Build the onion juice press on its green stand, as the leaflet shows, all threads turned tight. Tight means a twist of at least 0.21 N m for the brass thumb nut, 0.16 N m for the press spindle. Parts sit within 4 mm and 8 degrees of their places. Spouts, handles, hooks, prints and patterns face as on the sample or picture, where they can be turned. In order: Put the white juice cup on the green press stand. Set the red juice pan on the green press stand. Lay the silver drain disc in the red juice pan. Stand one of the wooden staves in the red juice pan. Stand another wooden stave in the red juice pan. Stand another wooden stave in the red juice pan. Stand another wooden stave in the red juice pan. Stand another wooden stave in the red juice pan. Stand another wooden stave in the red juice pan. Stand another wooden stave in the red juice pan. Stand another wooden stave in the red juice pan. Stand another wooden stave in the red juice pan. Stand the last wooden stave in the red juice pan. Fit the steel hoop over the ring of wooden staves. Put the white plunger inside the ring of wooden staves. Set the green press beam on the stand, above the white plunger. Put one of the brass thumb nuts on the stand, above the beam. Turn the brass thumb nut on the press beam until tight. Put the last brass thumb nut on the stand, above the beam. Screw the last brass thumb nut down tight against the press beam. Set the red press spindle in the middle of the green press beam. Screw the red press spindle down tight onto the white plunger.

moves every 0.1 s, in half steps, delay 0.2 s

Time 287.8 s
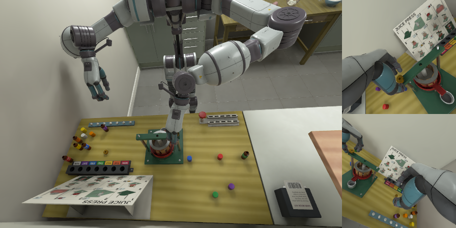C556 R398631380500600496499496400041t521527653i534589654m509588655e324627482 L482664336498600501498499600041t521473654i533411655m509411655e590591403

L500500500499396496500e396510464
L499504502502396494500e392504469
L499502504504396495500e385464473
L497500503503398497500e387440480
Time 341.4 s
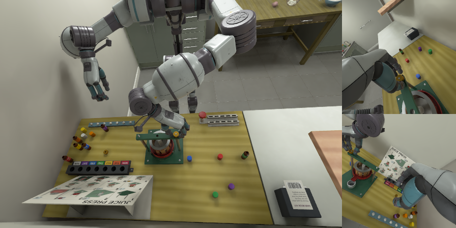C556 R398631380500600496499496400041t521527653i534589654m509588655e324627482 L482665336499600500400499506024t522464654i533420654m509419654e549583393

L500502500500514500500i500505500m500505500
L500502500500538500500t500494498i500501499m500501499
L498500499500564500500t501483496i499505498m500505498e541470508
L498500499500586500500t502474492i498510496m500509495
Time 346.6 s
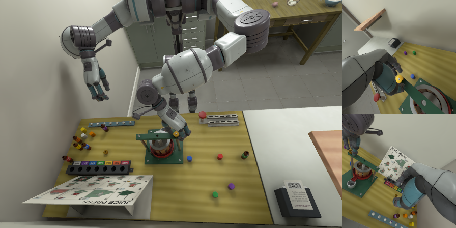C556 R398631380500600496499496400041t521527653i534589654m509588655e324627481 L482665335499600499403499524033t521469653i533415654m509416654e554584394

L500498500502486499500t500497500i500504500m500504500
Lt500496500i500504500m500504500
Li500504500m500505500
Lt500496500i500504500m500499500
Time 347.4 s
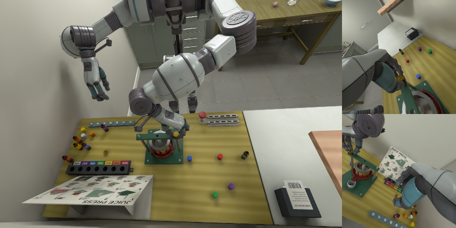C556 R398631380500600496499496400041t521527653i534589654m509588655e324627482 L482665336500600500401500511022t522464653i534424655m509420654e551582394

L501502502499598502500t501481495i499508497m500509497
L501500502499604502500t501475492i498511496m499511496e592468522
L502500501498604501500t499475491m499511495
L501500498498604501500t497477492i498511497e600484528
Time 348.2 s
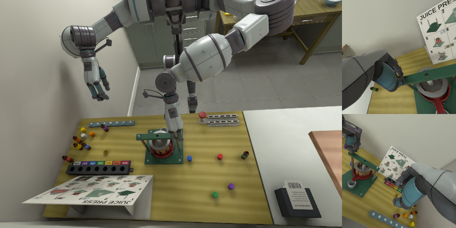C556 R398631380500600496499496400041t521527653i534589654m509588655e324627482 L482664336501600501502499600005t531453651i533431653m507425653e585573403

L501508498499536502500e528508511
L497502497501482498500e487498494
L494502498501472498500
R496500499
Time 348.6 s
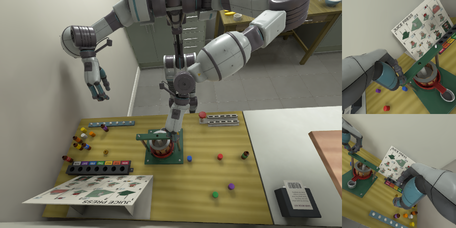C556 R398631380500600496499496400041t521527653i534589654m509588655e324627482 L482664336500600500530500595003t536452650i533430652m507427653e590573405

hold
hold
L497490497497510503500
L497490495497520503500
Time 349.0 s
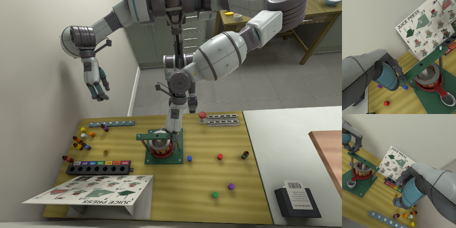C556 R398631380500600496499496400041t521527653i534589654m509588655e324627482 L482664336501600500519499598004t534453651i533431652m507426653e588572404

L497490495497530503500
L497492497498536501500e519496512
L497492497498538501500e515492511
L495492496498538499500
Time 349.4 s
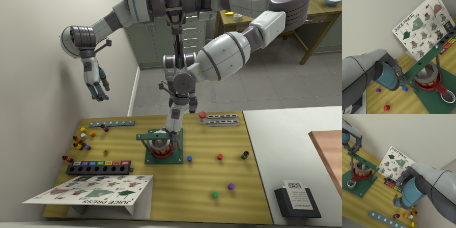C556 R398631380500600496499496400041t521527653i534589654m509588655e324627482 L482664336500600499537501593002t537452651i533431652m507428653e593573406

L494492498500530500500
L494492498499520502500
L494492498499514502500
L494492500498514499500
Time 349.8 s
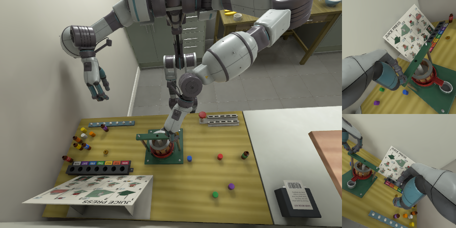C556 R398631379500600496499496400041t521527653i534589654m509588655e324627482 L482664335500600499554500584001t539452650i533431652m507429653e595573408

L496492499498514499500
L501492496500516500500
L504492495500524500500
L504492495500532500500i499502499e506500502
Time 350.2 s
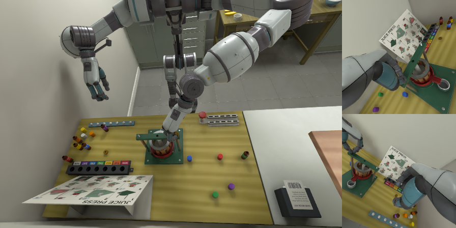C556 R397631380500600496499496400041t521527653i534589654m509588655e324627482 L481664336500600499562501579001t535452651i532434651m508427653e595573408

L504492495500536500500e506506502
L504492493500536500500e508520500
L504492495499538502500i500503499e510530501
L507492492500538500500
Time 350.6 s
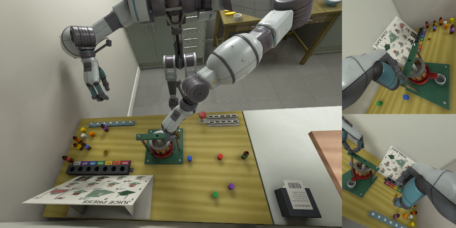C556 R398631380500600496499496400041t521527653i534589654m509588655e324627482 L481664336500600499580501560000t536450650i532434651m508428652e596575408

L507492490500536500500t489487495
L509494490500536500500
L506500494502538501500t493486495i499508498m500504499
L501506498502538499500m500503500
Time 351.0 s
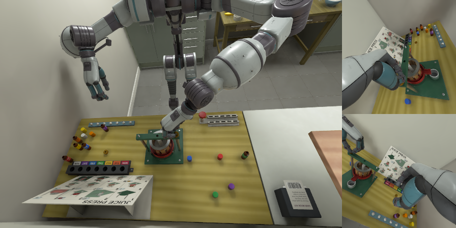C556 R398631380500600496499496400041t521527653i534589654m509588655e324627482 L481662336499600498592501539000t529446649i533431652m508433650e597583407

L498500499501530498500t496511505i501497502m501493505
L498500501t496508505i501500502m501496505e493506496
Lt497505503i501501501m501499503e498496499
L502502501500500500500t499501502i500505500m500503501
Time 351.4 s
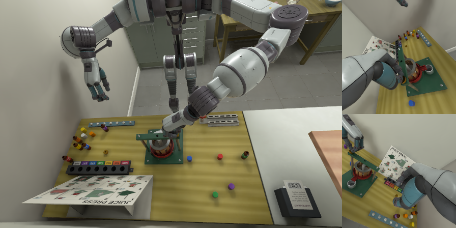C556 R398632379500600496499496400041t521527653i534589654m509588655e324627482 L482663335499600499599501516000t523448651i533430654m509431652e595590406

Lt499499501i500505500m500505500
Lt501493498i499505498m499504498
L501502498t502482493i498510496m499509495
Lt503475489i497513494m499512493
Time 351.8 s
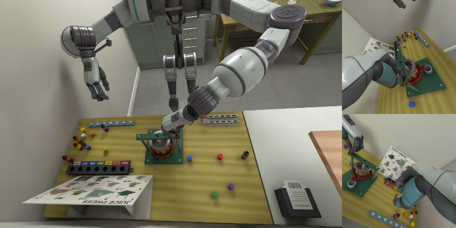C556 R398631380500600496499496400041t521527653i534589654m509588655e324627482 L481662336499600499599501516000t522448653i534434655m509434655e595590406

Li497512495m499511495
hold
L500500500t502478490i497510496
L500496500500502500500i497511496
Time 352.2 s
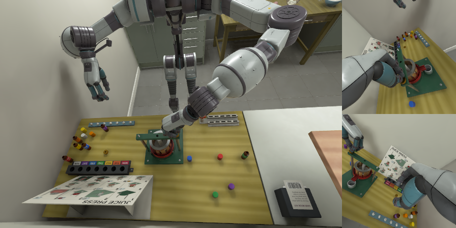C556 R398631380500600496499496400041t521527653i534589654m509588655e324627482 L481663336499600499599501516000t522445652i534436654m509437653e595590406

L502494501498512499500t503478490
L502500501499520498500
L502504501501522498500
L500504500500520500500
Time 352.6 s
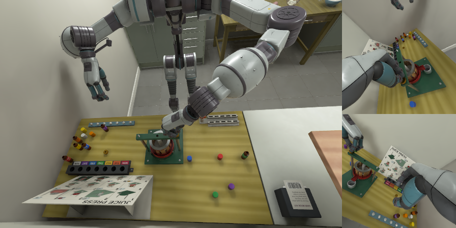C556 R398631380500600496499496400041t521527653i534589654m509588655e324627482 L482662336500600498600500506000t522445652i534436654m509437653e595591405

hold
hold
L500488500t502481492i497509496m499508496
L500478500t502488494i498504497m499503497
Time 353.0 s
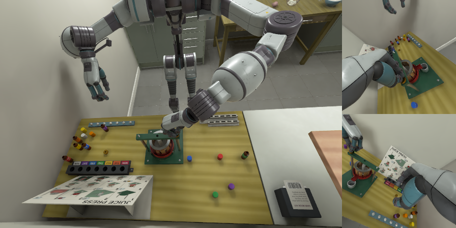C556 R398631380500600496499496400041t521527653i534589654m509588655e324627482 L482662336500600498600500499000t522445652i534436654m509437653e593594405

L500482500t501507499i501490501m499489501
Lt500522501i502479502m500478502
Lt500527502i501478501m500482502
L500498500t499522502i499484500m500485501
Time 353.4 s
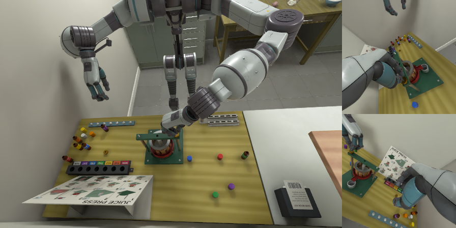C556 R398631380500600496499496400041t521527653i534589654m509588655e324627482 L482660336500600498600500499006t522452651i535426655m508425654e593593405

Li499493499e496490499
Lt500504500
hold
L500502500
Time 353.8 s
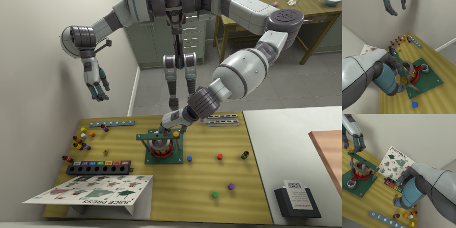C556 R398631380500600496499496400041t521527653i534589654m509588655e324627482 L482659336500600498600500499042t522473653i534410655m508411655e593592405

L500502500500498500500t500499500i499501500m501501499
L499504498502478499500
L499506498504458499500e514468508
L499506498502446501500
L500504500499442502500
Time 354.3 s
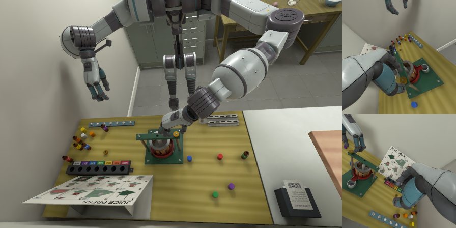C556 R398631379500600496499496400041t521527653i534589654m509588655e324627482 L482660335501600500599499514041t522473653i534411655m509412654e595589405

L499506502499440502500e507430511
L500504500500442500500
L498502499498446499500
L498506501498448499500e493470502
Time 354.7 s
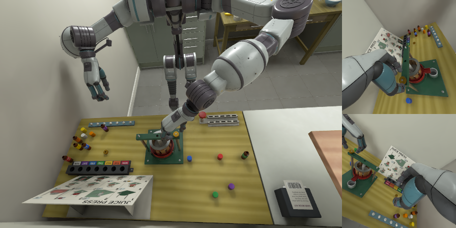C556 R398631380500600496499496400041t521527653i534589654m509588655e324627482 L482662335500600501586499551041t522473653i534411655m509412654e596575408

L499506502500444500500e502518499
L502508501500438500500e506556494
L503506497498434499500e501574490
L501508496498424499500e482570482
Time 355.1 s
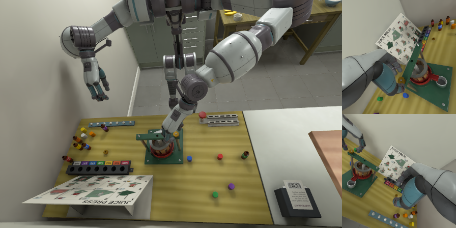C556 R398632380500600496499496400041t521527653i534589654m509588655e324627482 L481663336500600501559499581041t522473653i534411655m509412654e596576407

L499510498499416498500e458542475
L498508499499424498500e445516475
L498506501499440498500e448504478
L499506502499464498500
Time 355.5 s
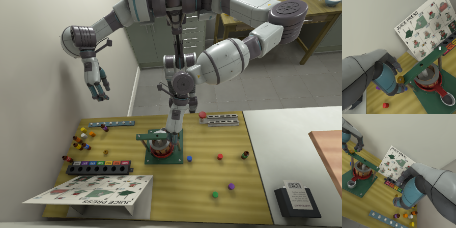C556 R398631380500600496499496400041t521527653i534589654m509588655e324627482 L482665335499600501507499600041t522473653i533411655m509412654e589586403

hold
L502502499501498498500
hold
hold
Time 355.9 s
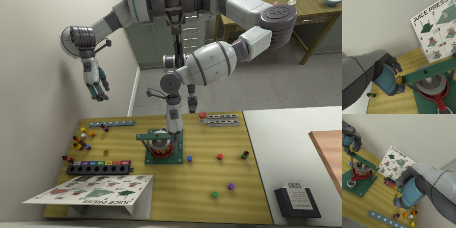C556 R398631380500600496499496400041t521527653i534589654m509588655e324627482 L482665335500600500485500599041t522473653i533411655m509412654e585587401

L499502504
L500502506i500501500m500501500
L503502505t500497500i500505500m500504500
hold
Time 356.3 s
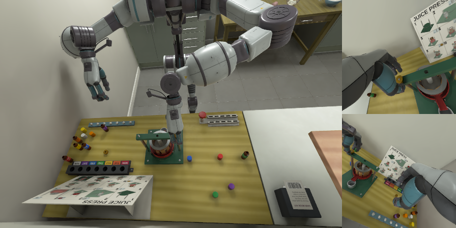C556 R398631380500600496499496400041t521527653i534589654m509588655e324627482 L482666336500600500485500599041t522473653i533411655m509412654e585587401

Lt500497500i500505500m500504500
Lt499497500i500505500m500504500
Li500505500m500504500
Lt500497500i500505500m500504500
